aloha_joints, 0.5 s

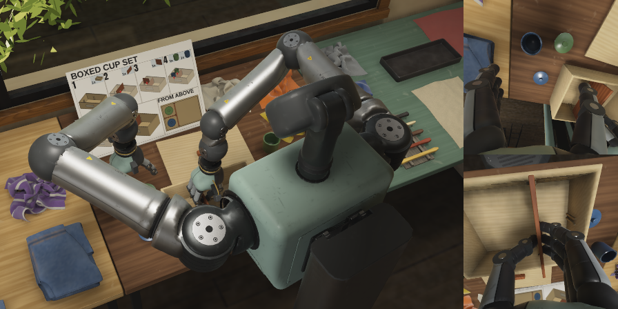R joints 93 7 -115 109 -60 -7 109, 399 32 122, 2 9 -100, 16 98 9, 0, tips 0 -12 145, 23 5 147, 0 6 147, -23 7 147. L joints 103 35 -119 102 -67 6 -115, 523 203 180, 0 0 -100, 0 -100 0, 126, tips 0 76 145, 23 -74 147, 0 -74 147, -23 -74 147. Torso joints 791. Base. Camera -416 562 1554, 50 -38 -78, -55 -84 5
[1.802, 0.618, -2.082, 1.785, -1.165, 0.104, -2.001, 1.00, 0.000, 0.076, 0.145, 0.023, -0.074, 0.147, 0.000, -0.074, 0.147, -0.023, -0.074, 0.147, 1.628, 0.123, -2.013, 1.897, -1.052, -0.124, 1.898, 0.00, 0.000, -0.012, 0.145, 0.023, 0.005, 0.147, 0.000, 0.006, 0.147, -0.023, 0.007, 0.147, 0.791, 0.000, 0.000, 0.000]

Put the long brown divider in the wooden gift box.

[1.802, 0.618, -2.082, 1.785, -1.165, 0.104, -2.001, 1.00, 0.000, 0.076, 0.145, 0.023, -0.074, 0.147, 0.000, -0.074, 0.147, -0.023, -0.074, 0.147, 1.601, 0.116, -2.029, 1.872, -1.038, -0.144, 1.879, 0.00, 0.000, 0.007, 0.136, 0.023, -0.006, 0.141, 0.000, -0.008, 0.140, -0.023, -0.004, 0.141, 0.791, 0.000, 0.000, 0.000]
